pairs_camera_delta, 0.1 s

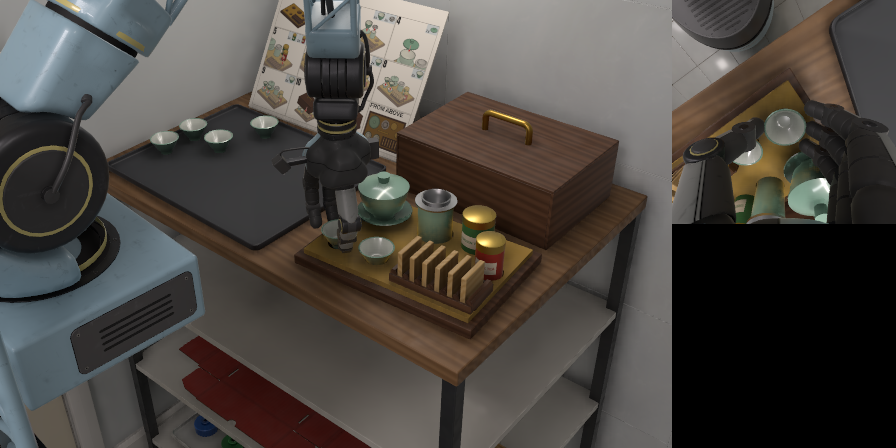R 5 3 1389, 2 81 58, -26 -56 79, 54, tips 0 -38 176, 30 35 177, 0 39 178, -30 34 178. Base. Camera 838, -3 -83 -56

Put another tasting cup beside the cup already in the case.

position x=+0 y=+3 z=+1 rotation rx=+0.0 ry=+0.0 rz=-0.1 grip=-15 thumb thumb_x=+0 thumb_y=+3 thumb_z=-1 index index_x=+0 index_y=+0 index_z=+0 middle middle_x=+0 middle_y=-6 middle_z=-1 ring ring_x=+0 ring_y=+0 ring_z=+0 | base forward=+0 left=+0 turn_left=+0.0
